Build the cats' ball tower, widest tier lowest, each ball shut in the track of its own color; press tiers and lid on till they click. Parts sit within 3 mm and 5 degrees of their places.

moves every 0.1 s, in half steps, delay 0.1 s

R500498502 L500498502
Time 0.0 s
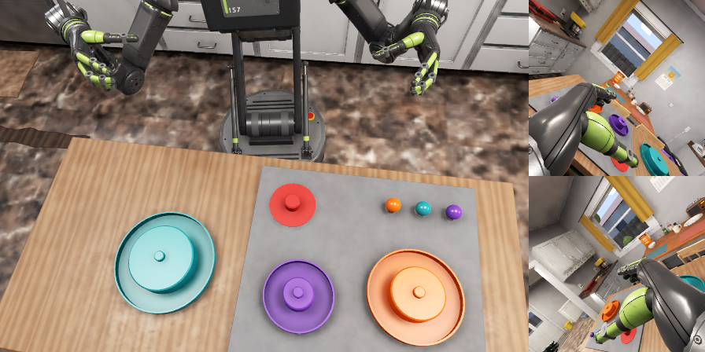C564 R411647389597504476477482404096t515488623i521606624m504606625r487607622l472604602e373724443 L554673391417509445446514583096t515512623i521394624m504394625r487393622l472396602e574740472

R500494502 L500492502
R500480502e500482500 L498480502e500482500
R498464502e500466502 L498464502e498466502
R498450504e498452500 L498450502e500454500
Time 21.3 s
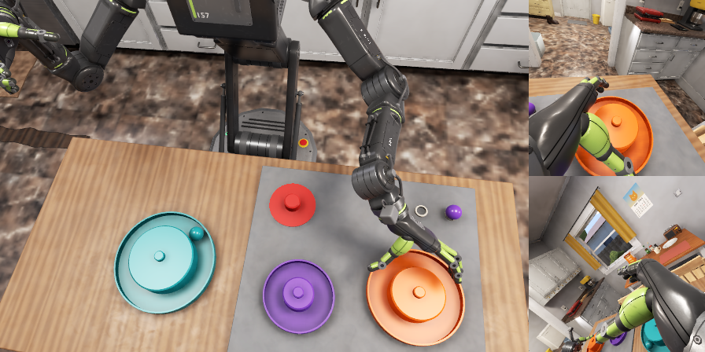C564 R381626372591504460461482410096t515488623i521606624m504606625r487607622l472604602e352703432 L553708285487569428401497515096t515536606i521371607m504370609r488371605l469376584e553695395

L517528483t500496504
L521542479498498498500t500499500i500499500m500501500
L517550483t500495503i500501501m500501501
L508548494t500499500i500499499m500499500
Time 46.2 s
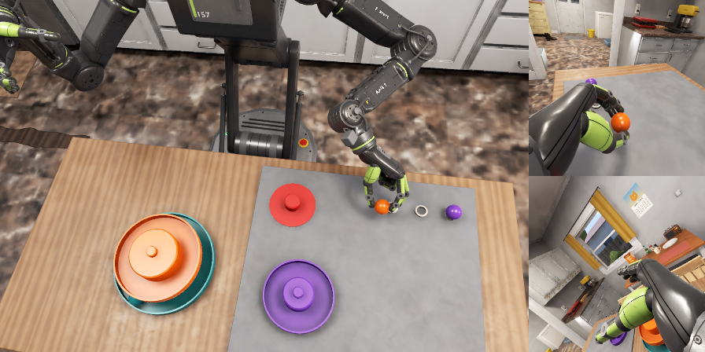C564 R381626372591504460461482410096t515488623i521606624m504606625r487607622l472604602e352703432 L544719330488570429404509525029t515476624i524432625m506431625r490459557l478459551e576698428

L402480463500522500500r499498499e451532445
L400480469500524500500e449526447
L401480475500524502500e449522451
L399478480500522502500e447518453
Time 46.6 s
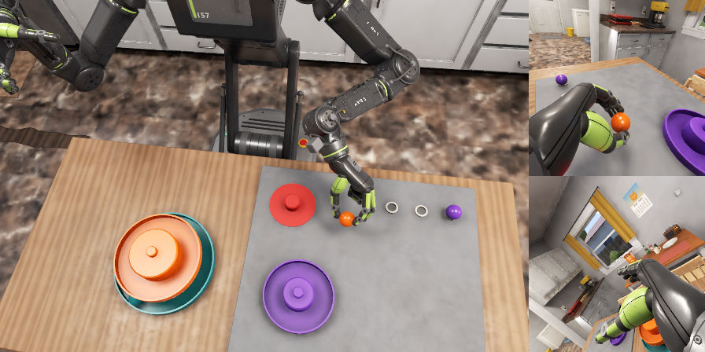C564 R381626372591504460461482410096t515488623i521606624m504606625r487607622l472604602e352703432 L522715322477570432409509540029t515476624i524432625m506431625r490457556l478458551e565705416

L397480484500522502500e445514453
L397480488500522500500
L397480490500524500500
L397478492500524500500
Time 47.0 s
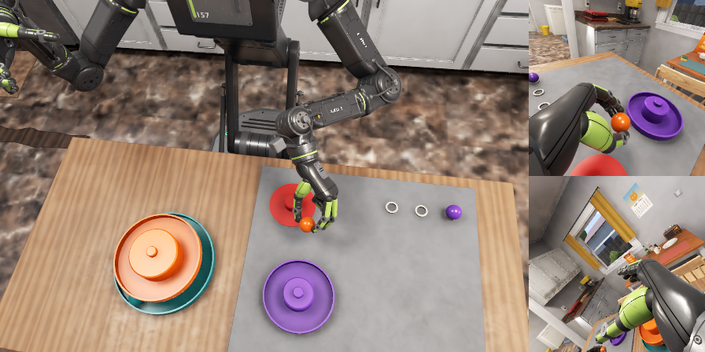C564 R380626372591504460461482410096t515488623i521606624m504606625r487607622l472604602e352703432 L500711319466570437416508554029t515476624i524432625m506431625r490457556l478458551e553708406

L398480496500522502500e444500461
L398480498500522502500e444496461
L400478497500522500500e442496463
L398480500500524500500e440496467
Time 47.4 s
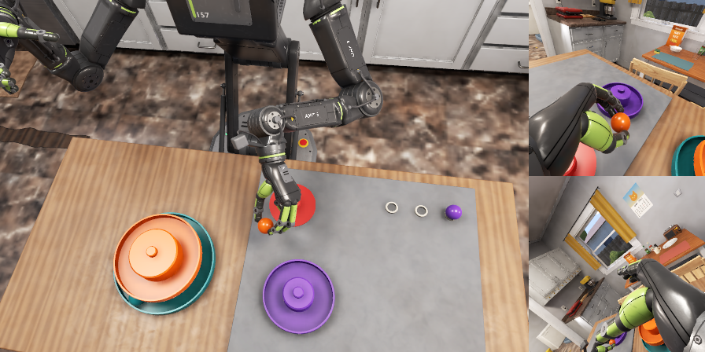C564 R380626372591504460461482410096t515488623i521606624m504606625r487607622l472604602e352703432 L477707318456570444426508567029t515476624i524432625m506431625r490457556l478458551e541709397

L398478500500524502500e438492469
L398478502500522502500e436490471
L400480501500522500500e436488473
L400484501500522500500e439486475
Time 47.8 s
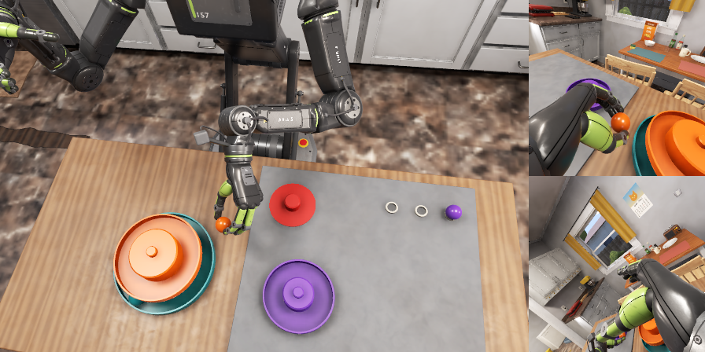C564 R380626372591504460461482410096t515488623i521606624m504606625r487607622l472604602e352703432 L454703318447570452439507579029t515476624i524432625m506431625r490457556l478458551e527707391

L404490501500522500500e441486479
L410498501500520502500e445488487
L432510502500516502500
L460520502500510502500
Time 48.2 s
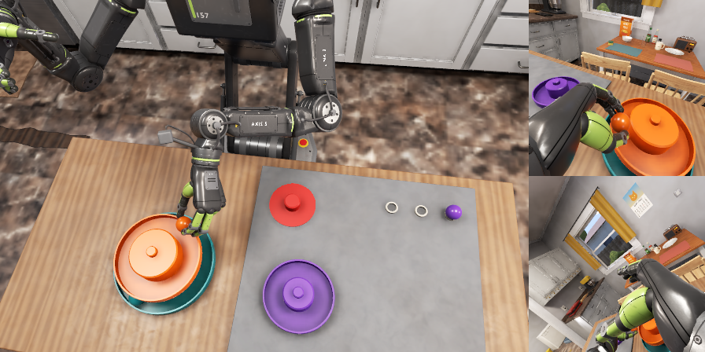C564 R380626372591504460461482410096t515488623i521606624m504606625r487607622l472604602e352703432 L433702318440570461452507587029t515476624i524432625m506431625r490457556l478458551e514704386

L484516501
hold
hold
hold
hold
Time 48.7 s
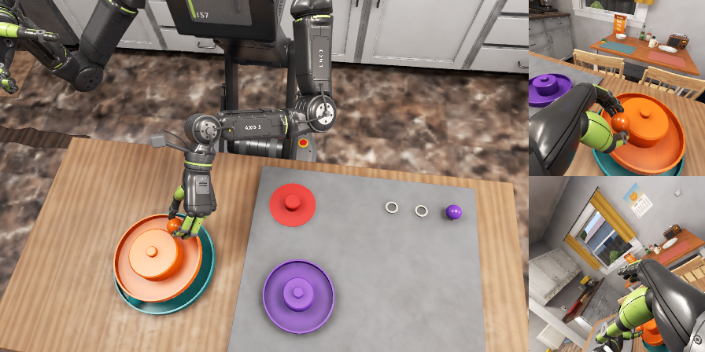C564 R380626372591504460461482410096t515488623i521606624m504606625r487607622l472604602e352703432 L429705318439570463454507589029t515476624i524432625m506431625r490457556l478458551e511705387

hold
L506498502
hold
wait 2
L508514500
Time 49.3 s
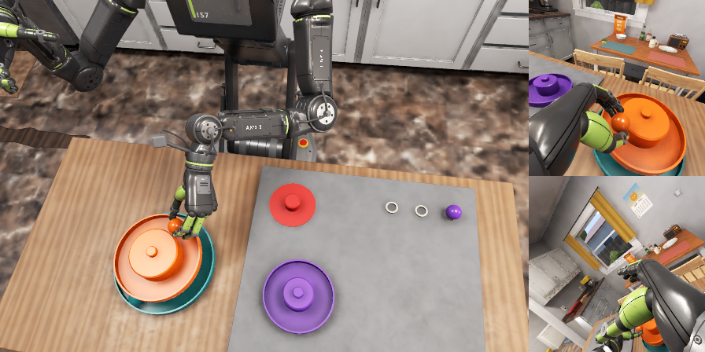C564 R380626372591504460461482410096t515488623i521606624m504606625r487607622l472604602e352703432 L430705318439570463454507589029t515476624i524432625m506431625r490457556l478458551e511705387

L510530499
L510540499
L506536500
L504536502
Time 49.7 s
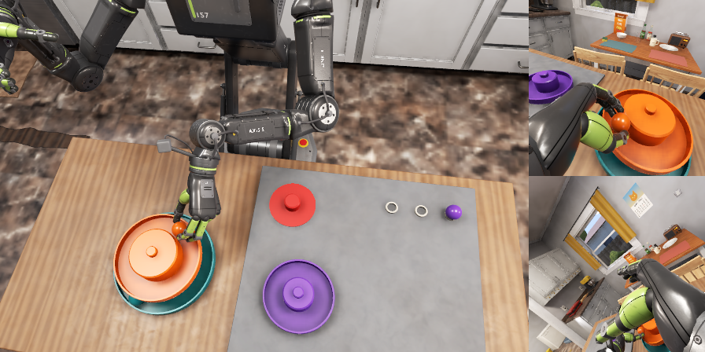C564 R380626372591504460461482410096t515488623i521606624m504606625r487607622l472604602e352703432 L431710318439570463454507589029t515476624i524432625m506431625r490457556l478458551e513707389

L502530502e504508506
L502518502
L502504502
hold
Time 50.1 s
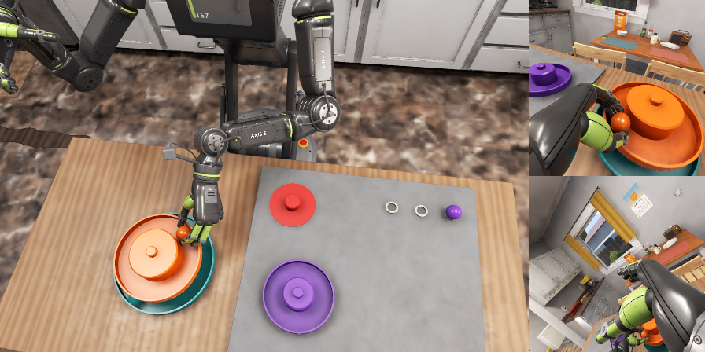C564 R380626372591504460461482410096t515488623i521606624m504606625r487607622l472604602e352703432 L431717318439570463454507589029t515476624i524432625m506431625r490457556l478458551e514710390

hold
Lt502487497i499506498m500507498
Lt501496499i500502499m500502499
Lt500501500i500499500m500499500
Lt499503500i500497500m500497500
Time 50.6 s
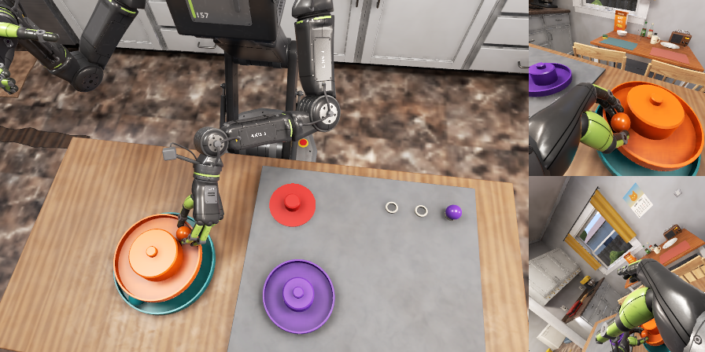C564 R380626372591504460461482410096t515488623i521606624m504606625r487607622l472604602e352703432 L431717318439570463454507589030t516476624i524432625m507431625r490457556l478458551e514710390

Lt499505500i500495500m500495500
Lt499507500i500492500m500492500r500502504l500501504
Lt500505500i499494500m500494500r500501503l500501503
Lm500497500r500502507l501502505
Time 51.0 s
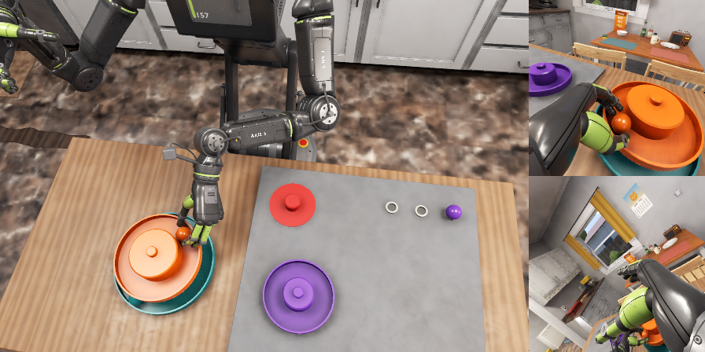C564 R380626372591504460461482410096t515488623i521606624m504606625r487607622l472604602e352703432 L431717318439570463454507589041t515481624i524426625m507425625r490458557l478459551e514710390

Lr500501504l501501502
Lr500500504l500500502
Lr500500502l500500502
Lr500500502
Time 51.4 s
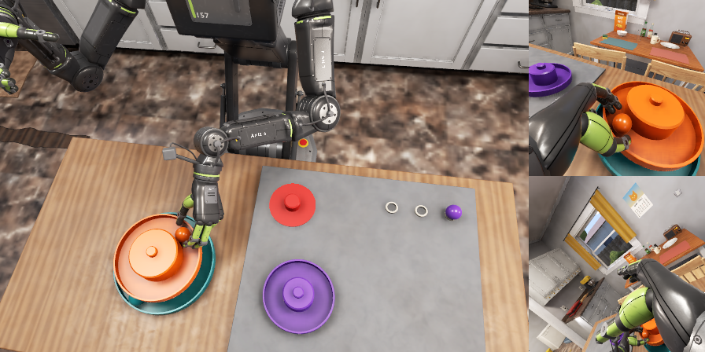C564 R380626372591504460461482410096t515488623i521606624m504606625r487607622l472604602e352703432 L431717318439570463454507589046t515484624i523423625m507422625r490459563l478460556e514710390

Lr500500502
L504496502r500500502l501500502
L504478502
L506458500500498500500r500501501
L528448490500492500500
